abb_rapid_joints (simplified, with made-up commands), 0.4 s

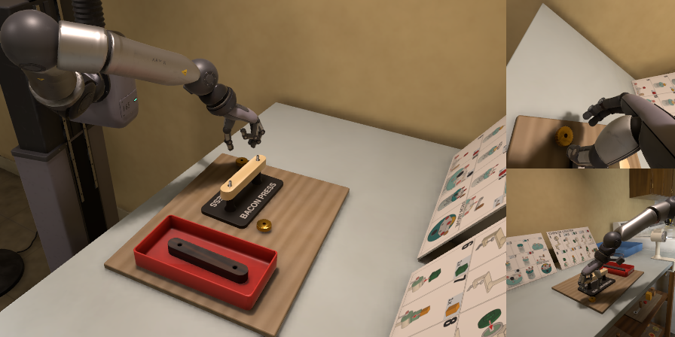R joints 153 45 31 124 -70 -31 18, 446 -83 70, 0 -1 -100, 76 65 -1, 39, tips 13 13 104, 20 65 106, 6 65 105, -8 34 55. Torso joints 667. Base. Camera 682 -906 559, -21 81 -54, 97 26 3
MoveAbsJ [152.6,45.3,31.4,124.2,-70.4,-30.7,18.4], v10, fine, tool0;
g_MoveTo 39.0;
Set_thumb [13.0,13.4,104.3];
Set_index [20.0,65.0,105.7];
Set_middle [5.5,65.0,105.2];
Set_ring [-8.1,33.7,55.0];
Set_torso [666.5];
Set_base [0.0,0.0,0.0];

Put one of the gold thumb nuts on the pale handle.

MoveAbsJ [144.4,50.5,37.4,121.7,-64.6,-33.1,-1.0], v100, fine, tool0;
g_MoveTo 38.9;
Set_thumb [13.1,13.2,104.3];
Set_index [19.9,65.0,105.7];
Set_middle [5.6,65.1,105.2];
Set_ring [-8.1,33.7,55.1];
Set_base [0.0,0.1,0.0];
